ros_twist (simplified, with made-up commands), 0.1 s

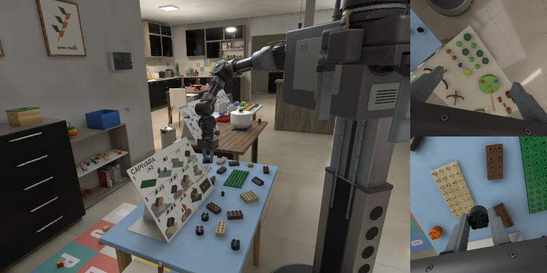R 355 -509 102, 0 0 -100, -72 69 0, 30. L 410 418 537, 0 0 -100, 0 100 0, 110. Base. Camera 690 667 619, -25 -92 -30, -96 27 -3

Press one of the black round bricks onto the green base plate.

right_twist: {linear: {x: -0.123, y: 0.182, z: -0.040}, angular: {x: 0.01, y: -0.04, z: 0.11}}
right_gripper: {position: 0.000}
left_twist: {linear: {x: 0.000, y: 0.000, z: 0.000}, angular: {x: 0.00, y: 0.00, z: 0.00}}
left_gripper: {position: 0.110}
cmd_vel: {linear: {x: 0.000, y: 0.000}, angular: {z: 0.00}}
